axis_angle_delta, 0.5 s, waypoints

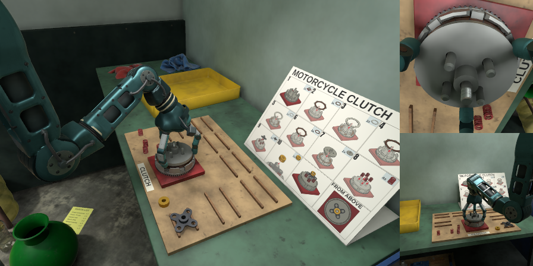R 389 -96 78, 0 0 -100, -59 80 0, 102, tips 0 -60 153, 51 30 152, -51 29 153. Base. Camera -96 -453 546, 73 40 -56, 49 -87 1

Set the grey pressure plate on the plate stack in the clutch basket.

position: 0.0 0.0 0.5; rotation: -0.47 -0.87 0.14 0.1; gripper: 10.8; thumb: 0.0 -0.3 0.0; index: 0.3 0.2 0.0; middle: -0.3 0.2 0.0
base: 0.0 0.0 0.0
